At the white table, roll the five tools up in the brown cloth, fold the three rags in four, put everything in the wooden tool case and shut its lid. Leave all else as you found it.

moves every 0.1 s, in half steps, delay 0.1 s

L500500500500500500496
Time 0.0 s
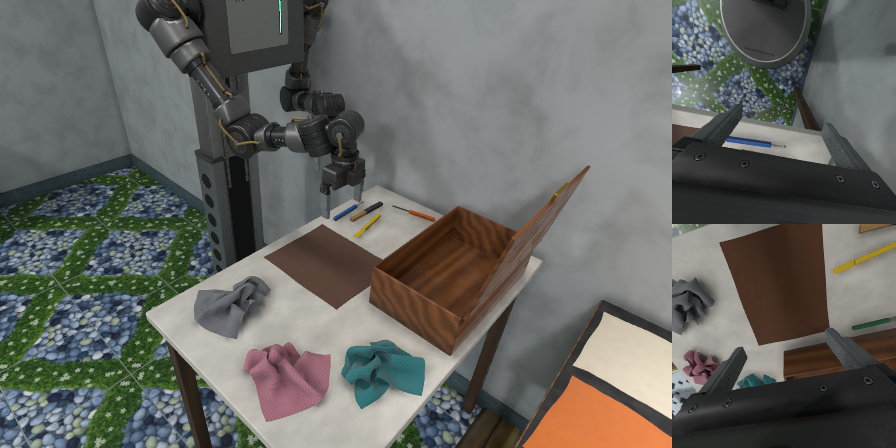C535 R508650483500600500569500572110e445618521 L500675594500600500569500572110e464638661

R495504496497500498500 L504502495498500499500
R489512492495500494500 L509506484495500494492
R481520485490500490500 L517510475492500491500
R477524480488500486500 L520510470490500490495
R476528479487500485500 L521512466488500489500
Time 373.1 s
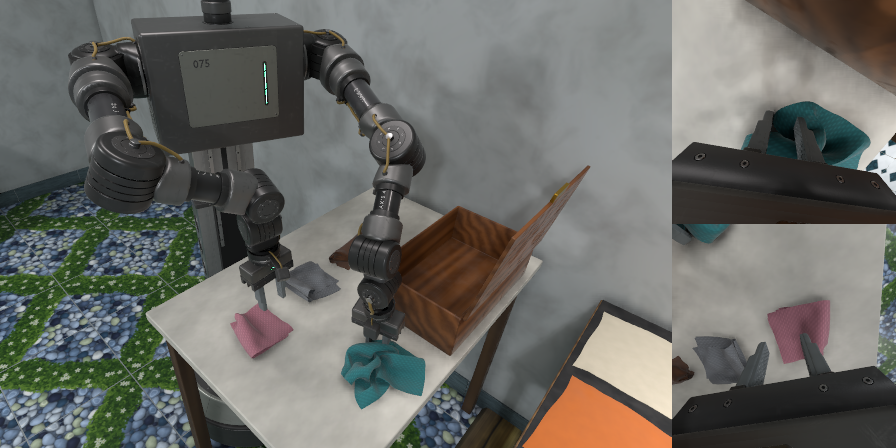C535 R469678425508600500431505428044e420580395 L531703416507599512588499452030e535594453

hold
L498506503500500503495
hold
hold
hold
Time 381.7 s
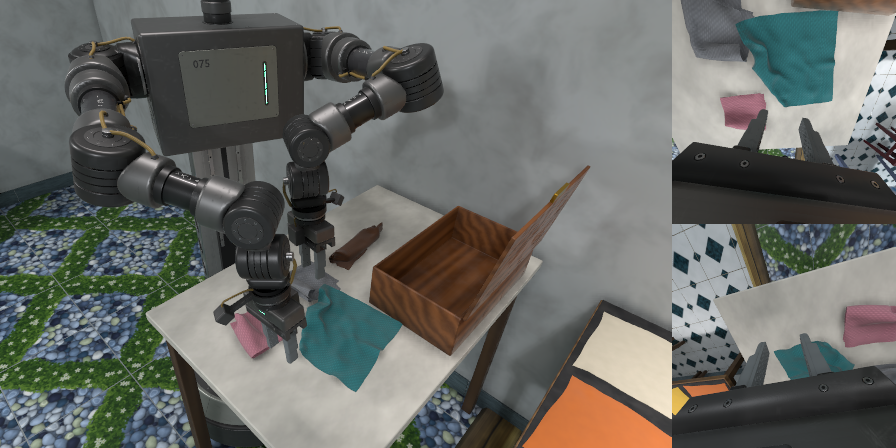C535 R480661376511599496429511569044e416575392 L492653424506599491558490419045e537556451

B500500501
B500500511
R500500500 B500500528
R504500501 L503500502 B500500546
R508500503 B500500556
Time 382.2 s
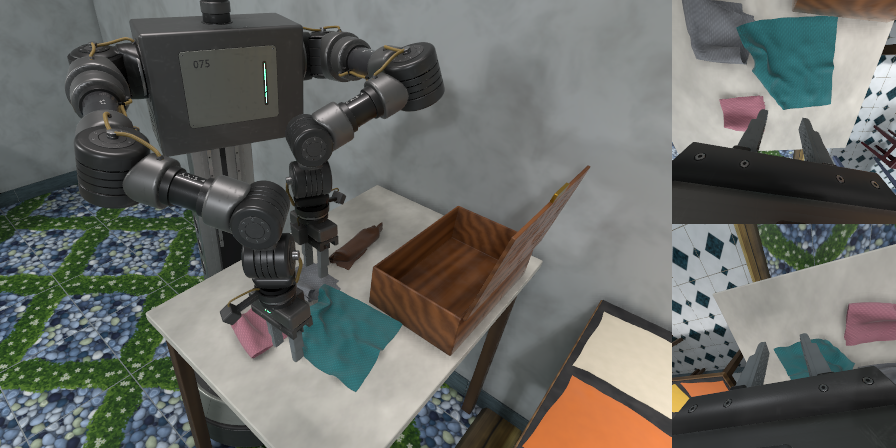C535 R484661377511599496426511567044e421575392 L495653426506599492561490421045e539556455

L506500505 B500500557
R502498504 B500500547
B500500530
R492498497
R492500494 L492500494
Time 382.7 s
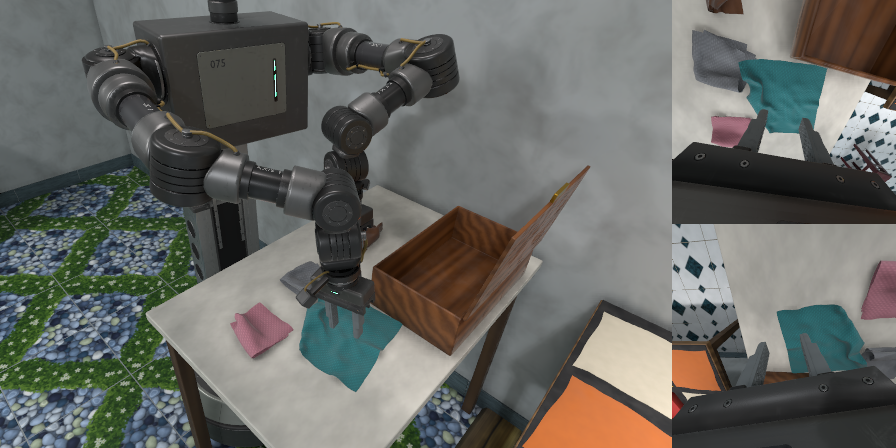C535 R511661391511599498416511553044e444575393 L512653441507599493574490434045e550556476

hold
hold
hold
hold
hold
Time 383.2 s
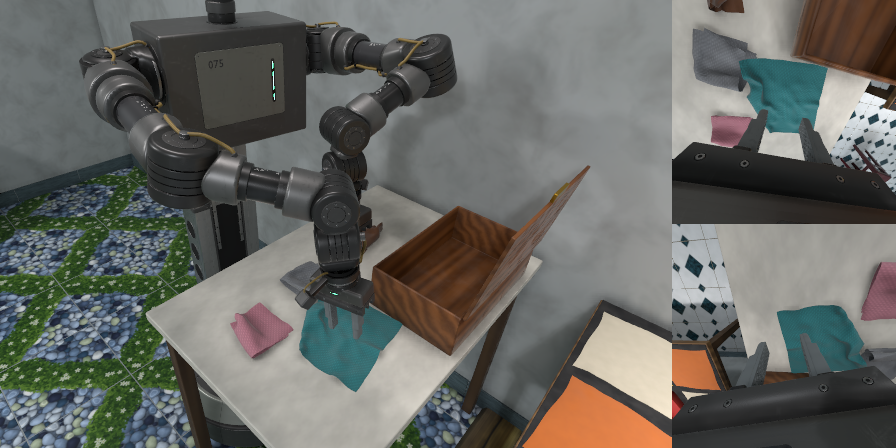C535 R509661390511599498416511553044e444575393 L511654440508599493574490433045e549556475

hold
hold
R500506500e500506500 L500506500e500508500
R502520501e500522500 L502522501e500522500
R502538501e500540500 L502540501e500538500
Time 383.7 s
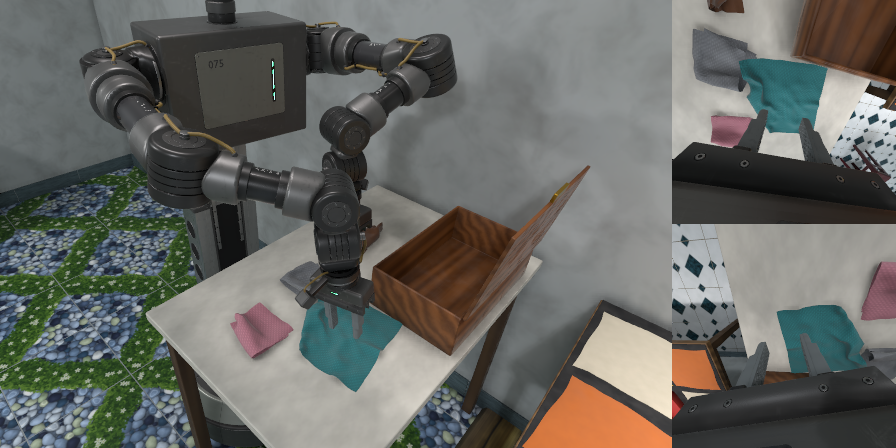C535 R509661390512599498416511553044e444577393 L511654440508599493574490433045e549557475

R500554500e500552500 L500552500e500552500
R498560499e500556500 L498558499e500558500
R498560499e500556500 L498560499e500558497
R500552500e500550500 L500552500e500550500
R502544501e500546500 L502544501e500546500
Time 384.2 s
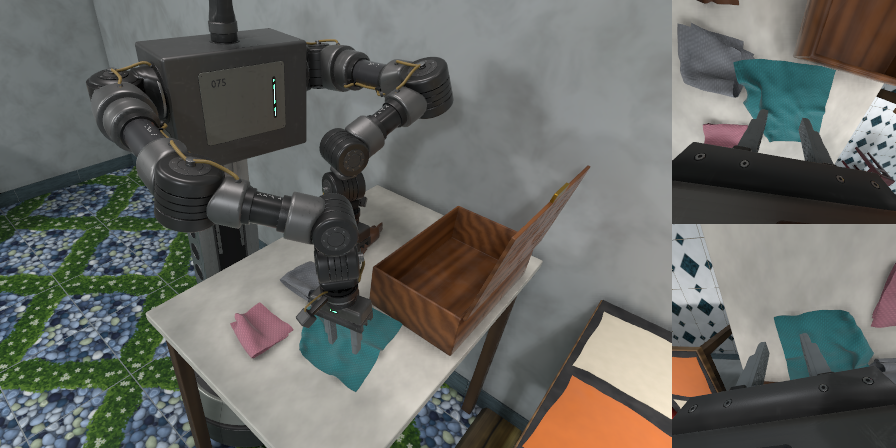C535 R509674390511599498416511553044e444588393 L511667440508599493574490433045e549568475

R500534503e498540499 L500534503e500538503
R499518502 L499520502
hold
hold
R499502502
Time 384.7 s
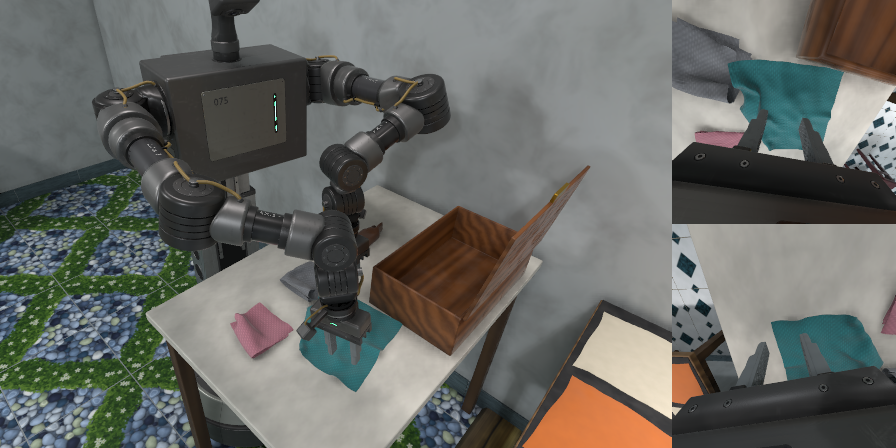C535 R510680390511599498416511553044e443595393 L511673440508599493574490433045e549576475

hold
hold
R508526503506502505500e525504519
R514550508510502510500e548518542
R519564512512502511500e562534557
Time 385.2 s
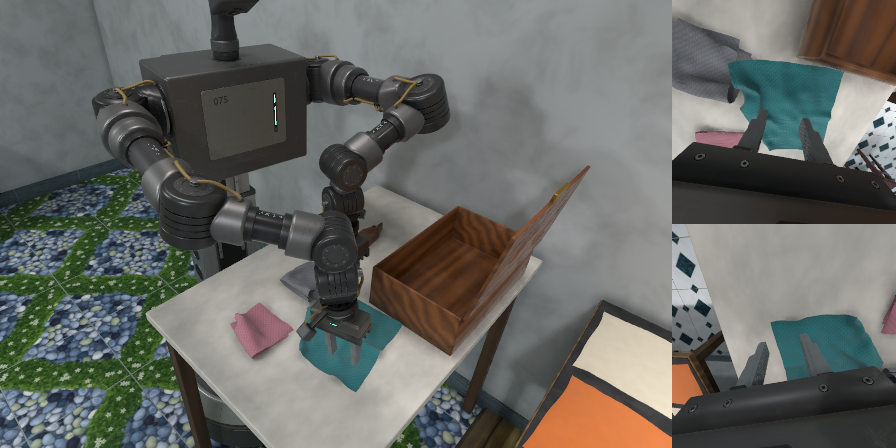C535 R510682390511599500416509554044e445595394 L511674440508599493574490433045e549576475

R517564511510502510500
R510556507
R503546502
R498536499
R498532499
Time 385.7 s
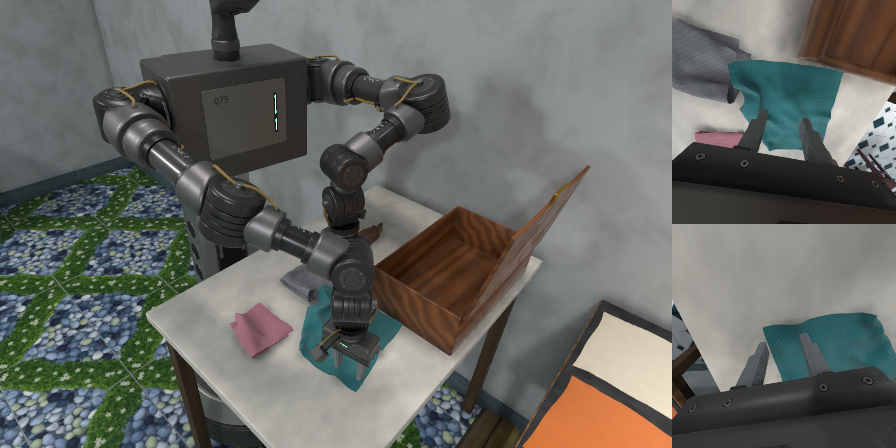C535 R513697392504600506416500555044e457605406 L511674440508599493574490433045e549576475

R500528500
R502522501
hold
hold
hold
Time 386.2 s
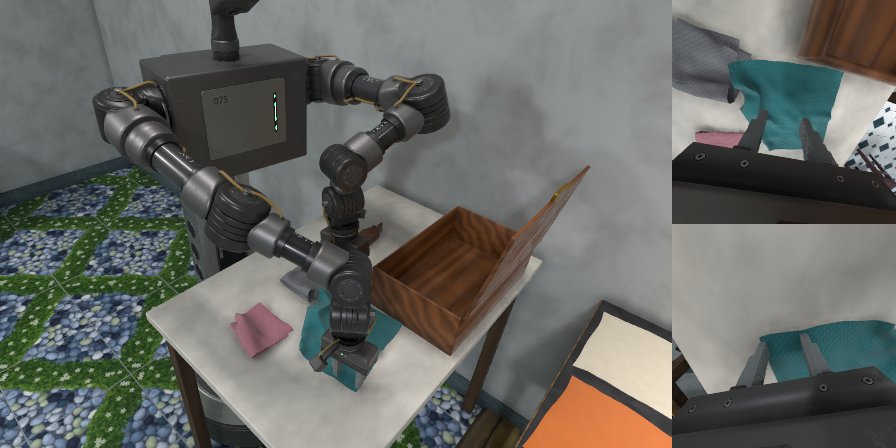C535 R513702392504600506416500555044e458608409 L511674440508599493574490433045e549576475

R500500500
hold
R500502500
R500504500
R499506502
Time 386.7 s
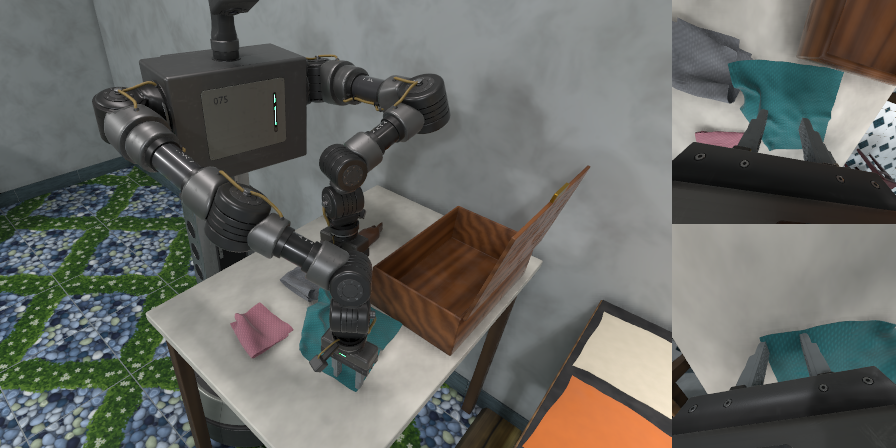C535 R513702392504600506416500555044e458608409 L511674440508599493574490433045e549576475

R499506502
R499506502500500500496
L501500498
hold
hold
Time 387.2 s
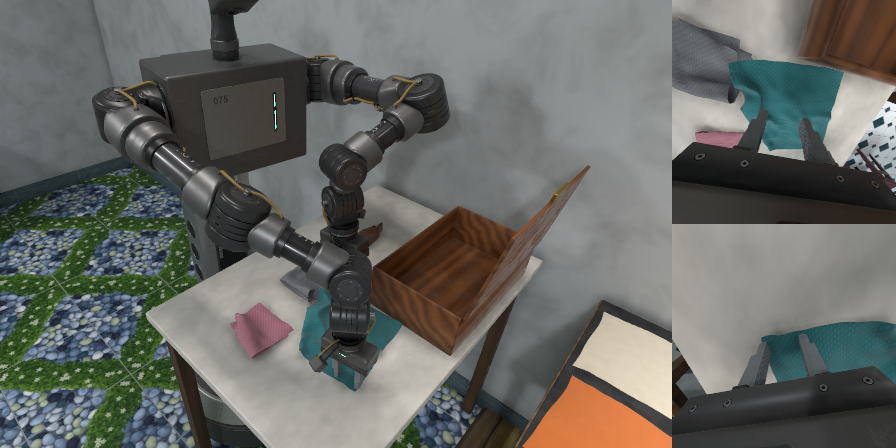C535 R513703392504600506416500555040e458609409 L511674440508599493574490433045e549576475

R502506501500500500495
hold
hold
hold
R500506500502500501495
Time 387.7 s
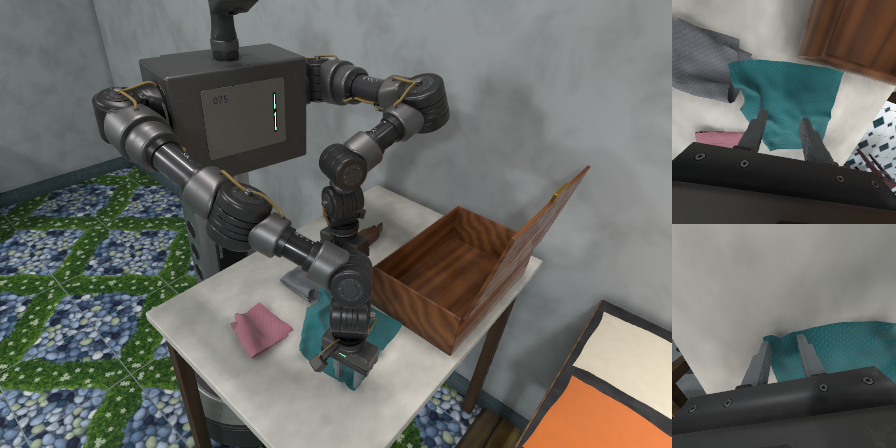C535 R513703392504600505417500555036e458609410 L511673440508599493574490433045e549576475

hold
hold
hold
R499508502501500498496
R499506502
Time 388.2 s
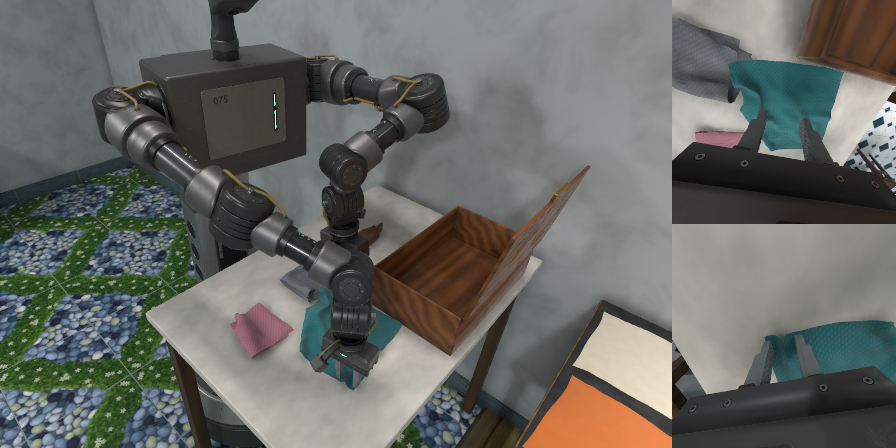C535 R513703392504600506417500555027e459609410 L511673440508599493574490433045e549576475

R499506502500498500500
hold
R499506502500500500495
hold
hold
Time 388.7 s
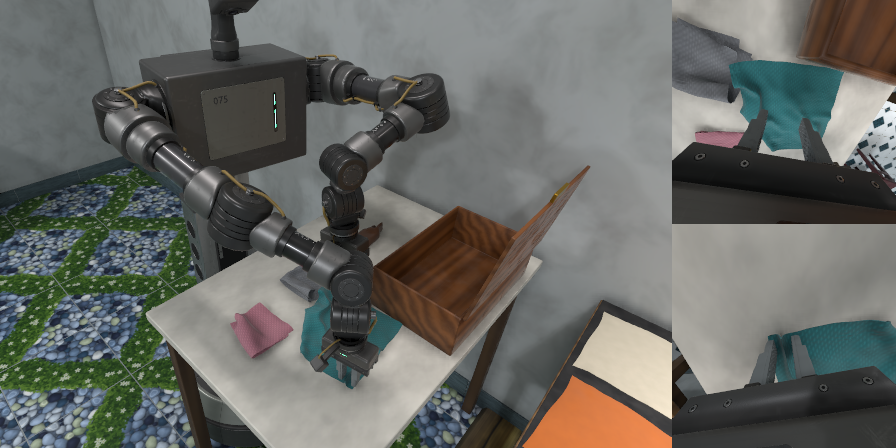C535 R513703392504600505416500555022e459609410 L511673440508599493574490433045e549576475

hold
R499508502502500501495
hold
R497506500
hold
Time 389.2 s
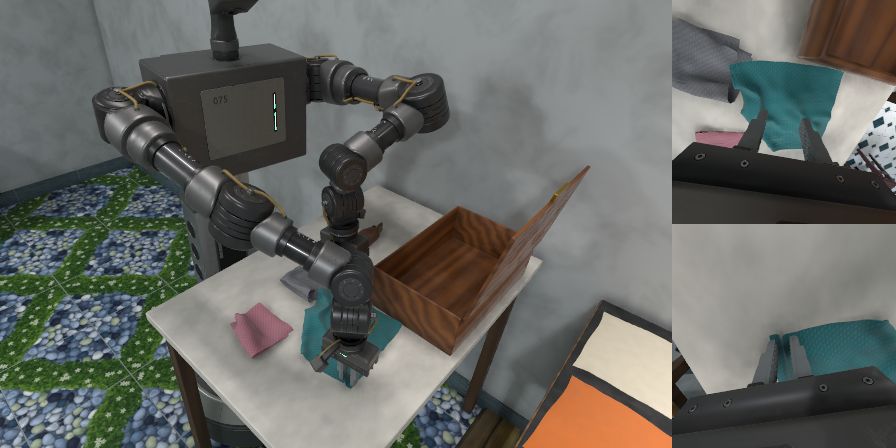C535 R513703392504600506416500555017e459609411 L511673440508599493574489433045e549576475

R497508500500500500495
hold
R499506502
hold
R499506502500500500494
R497506500500500500494
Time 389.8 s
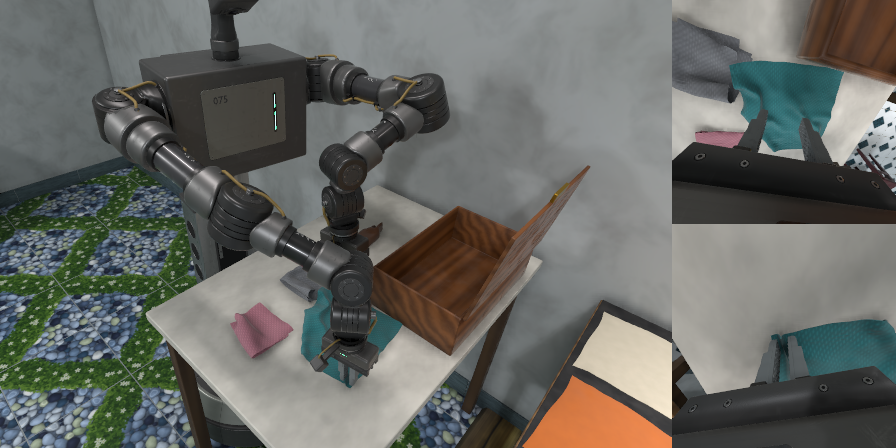C535 R513703392504600505417500555013e459609410 L511673440508599493574490433045e549576475

R498506499501500498495
hold
hold
R499508502
hold
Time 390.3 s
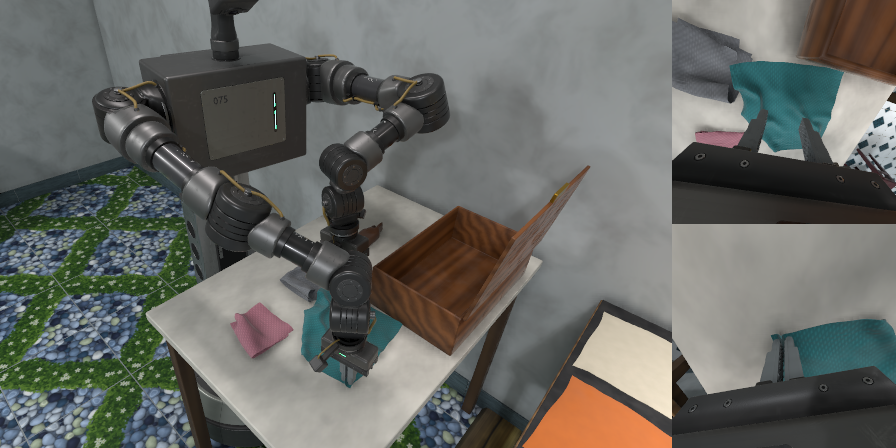C535 R513703392504600506417500555004e458609409 L511673440508599493574490433045e549576475

hold
R499506502
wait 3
R496496499 L504500495
R494488495 L506500492500502500500
R490484490 L507500488500504500500
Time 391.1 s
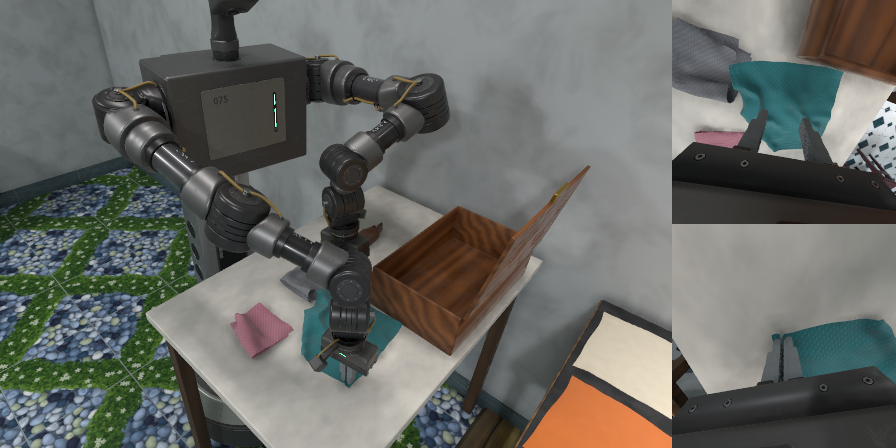C535 R513702392504600506416500555002e457608408 L512674439507599493573490433045e549576475

R485486486 L508498486
R479490481500502500500 L509498484500504500500
R475494476500504500500 L513500483501504498500
R469494471500506500500 L514502478
R466494469500506500500 L516504472503502500500
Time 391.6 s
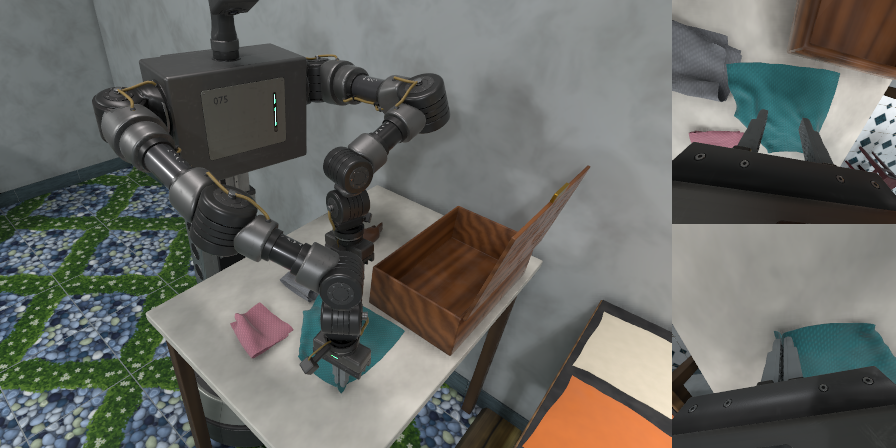C535 R507699387504600506418500557002e451606401 L514673435508599493571490431045e549576475

R463494466498506499500 L521506466
R461496465498506499500 L524510463503504500500
R461496465498506499500 L526512459504502501500
R463496466498506499500 L526514457506502499500
R466498469498506499500 L526514457506502499500
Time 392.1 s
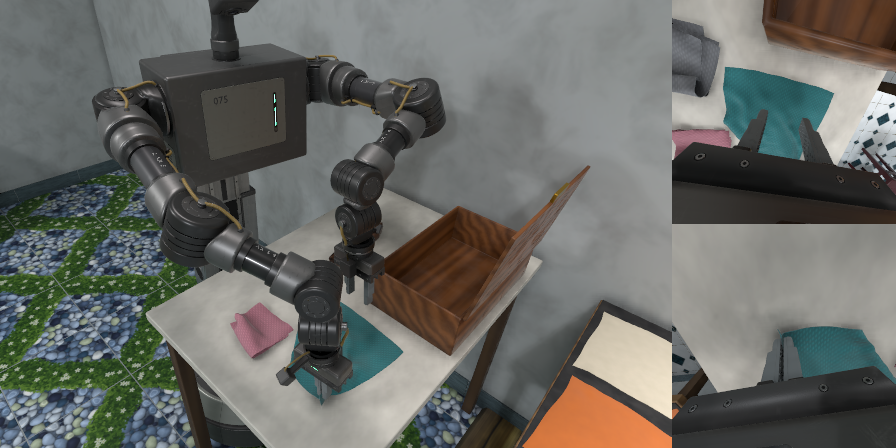C535 R499698379506600504420502561002e443605394 L519675427507600496570492429045e547577473

R467498470500506500500 L525514461506502499500
R474498475500506500500 L520510467
R479496481 L517508475503500500500
R487498490 L509504484
R495498496500502500500
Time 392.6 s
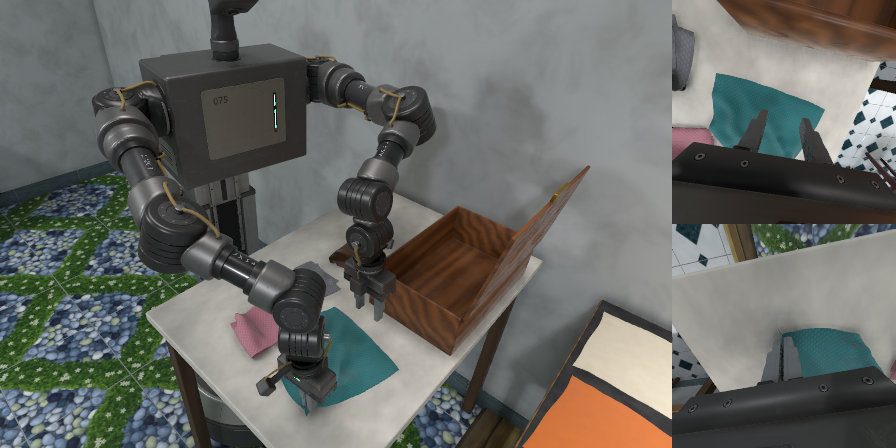C535 R492698373506600503423502564002e436605389 L525678418508600500569495428045e541581468

hold
hold
hold
L511516483498506506500
L521534463496512512500
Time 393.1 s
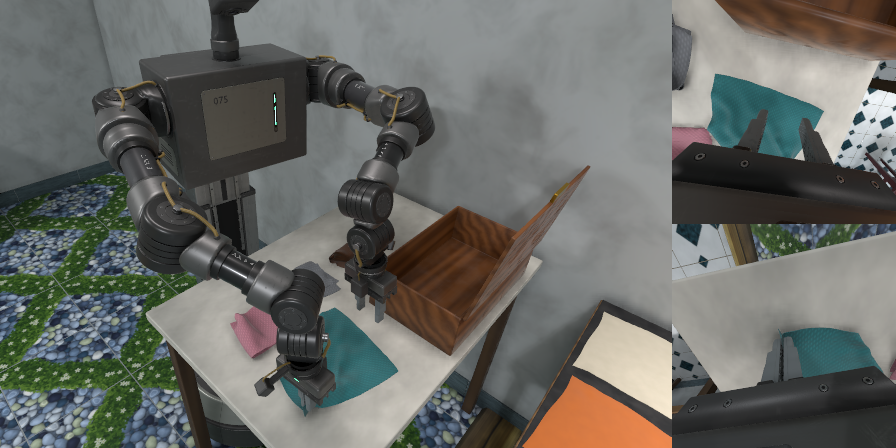C535 R492698373506600503424502564002e435604389 L525678418507600500569495428045e540581468

L530550450493516515500
L532556444493518515500
L529554449495516514500
L523550457494512511500
L516544469
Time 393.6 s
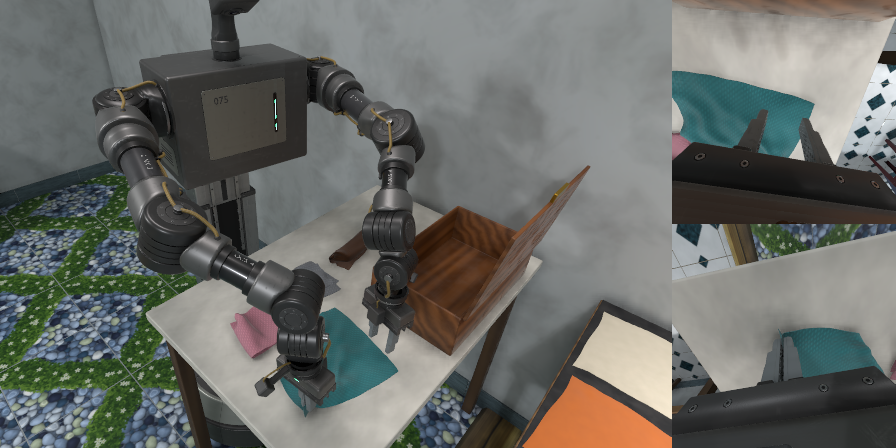C535 R492698373506600503424502564002e435604389 L532691406495600496559500420045e536592465

L512540481
L507536488
L507534490
L506528492
L502522494
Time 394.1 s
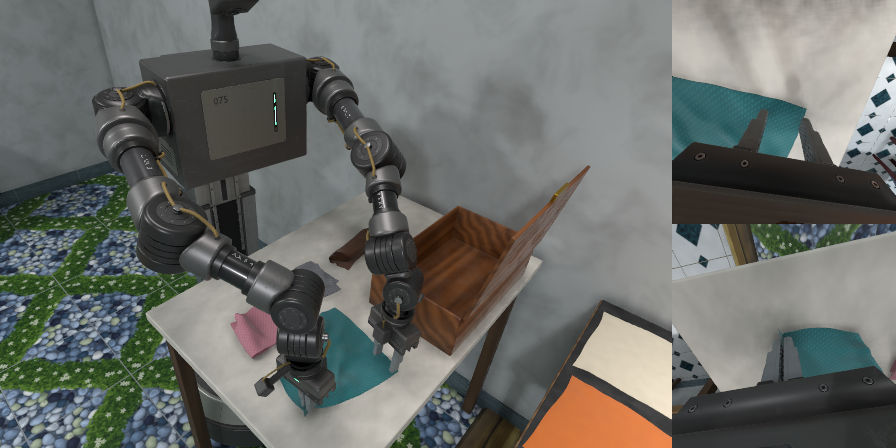C535 R492698373506600504424502564002e435604389 L534701401493600495558500419045e525605462

L501512496
hold
L502500501500500500500
hold
L500500500
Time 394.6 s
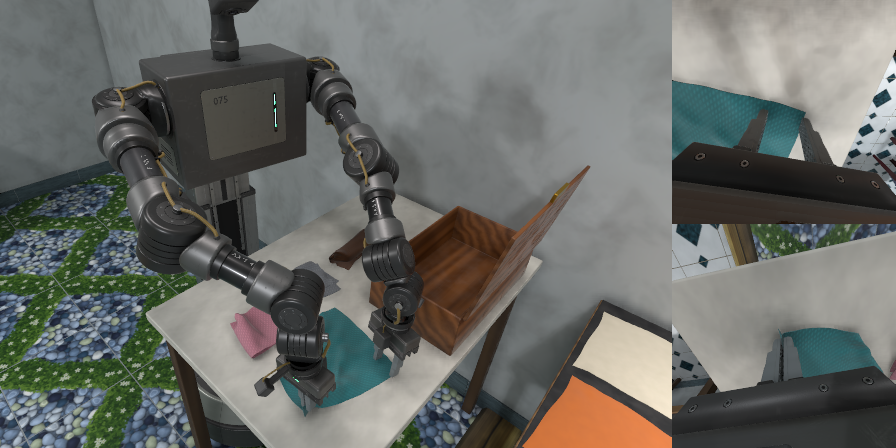C535 R492698373506600504424502564002e435604389 L534702401493600495558500419045e522608462

hold
hold
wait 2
L500502500
L500506500
L497508500
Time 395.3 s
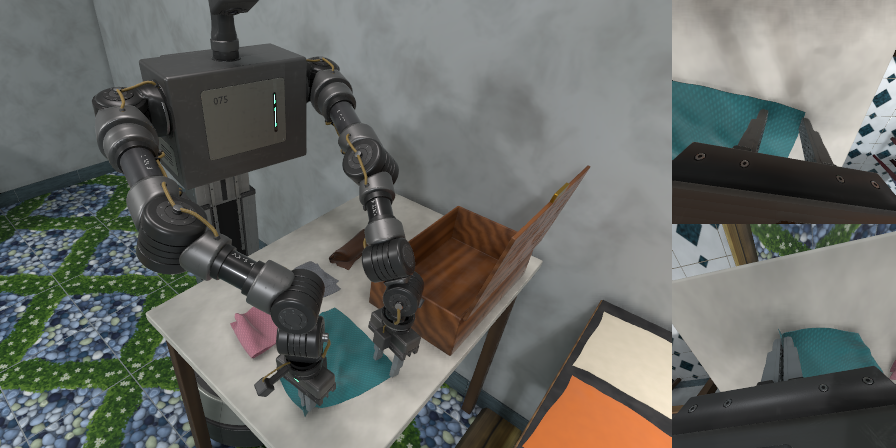C535 R492698373506600504424502564002e435604389 L534702401493600495558500419045e522608462

L497508500500500500495
hold
hold
hold
L500506500500500500495
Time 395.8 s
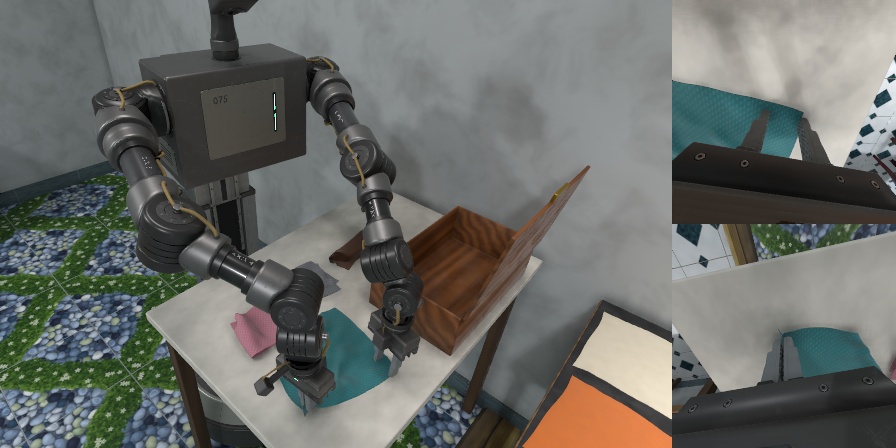C535 R492698373506600503424502564002e435604389 L534703401493600495558500419040e521609462

hold
hold
hold
L500508500499500502495
hold
L502506501
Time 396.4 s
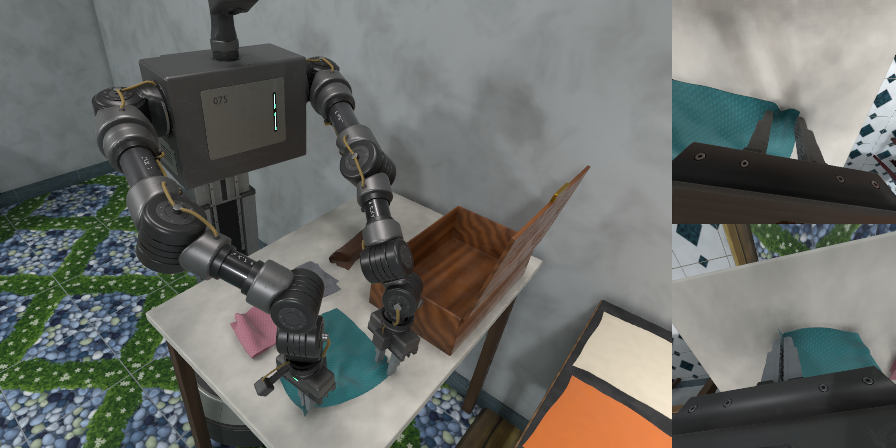C535 R492698373506600503424502564002e435604389 L534703401493600495558500419031e521609462

hold
L502508501500500500496
hold
L500506500
hold
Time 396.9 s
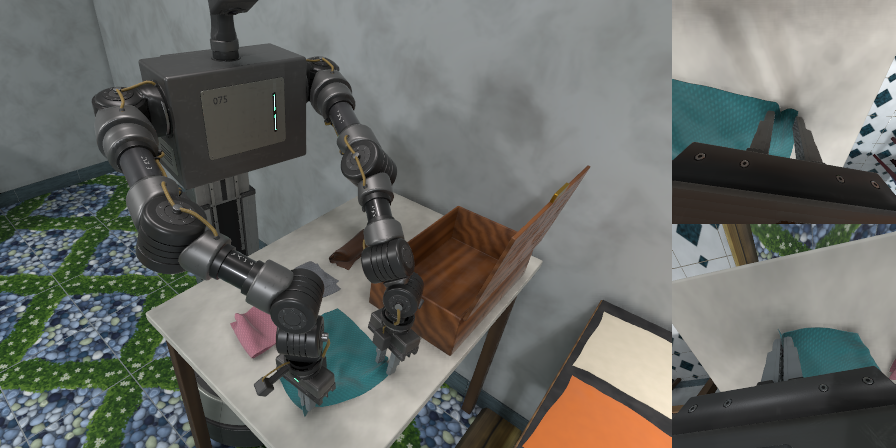C535 R492698373506600503424502564002e435604389 L534703401493600495558500419027e521609462

L500506500500500500495
hold
L502508501
hold
L502506501500500500495
hold
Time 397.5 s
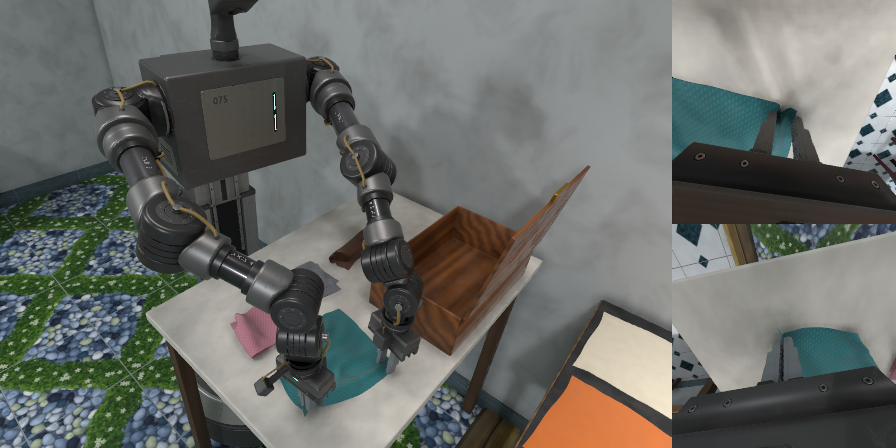C535 R492698373506600503424502564002e435604389 L534703401493600495558500419022e521609462

hold
hold
L500508500500500500495
hold
L502506501
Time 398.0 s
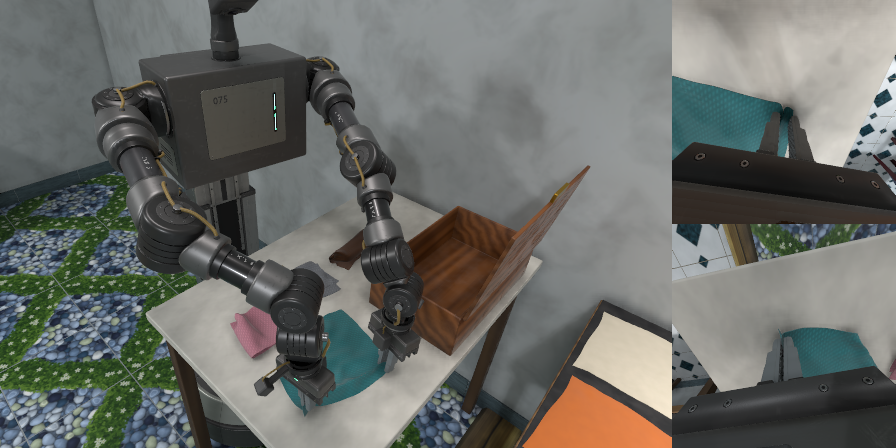C535 R492698373506600503424502564002e435604389 L534703401493600495558500419013e521609462

hold
L502506501500500500494
L500508500500500500493
hold
L499506502
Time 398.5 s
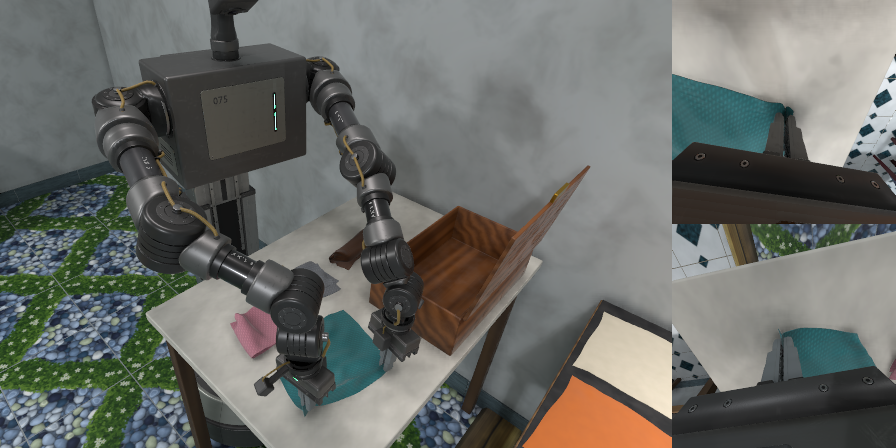C535 R492698373506600503424502564002e435604389 L534703401493600495558500419004e520609461

hold
hold
hold
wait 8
L500508500
hold
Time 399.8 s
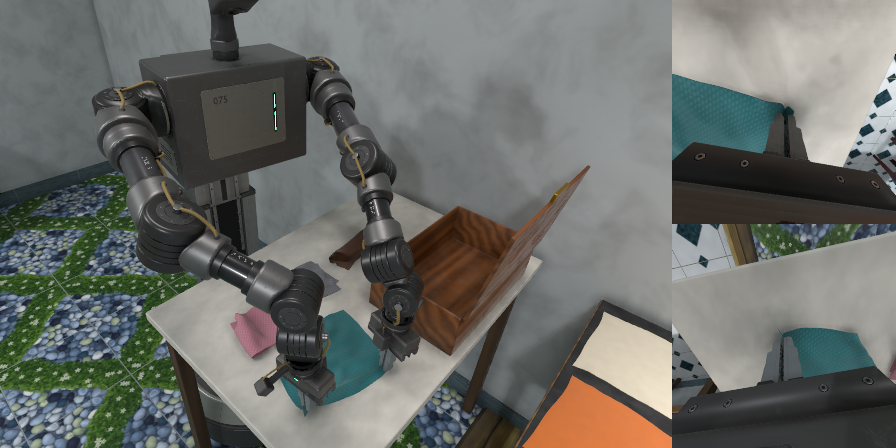C535 R492698373506600503424502564002e435604389 L534703401493600495558500419004e521609462

L502506501
hold
hold
hold
hold
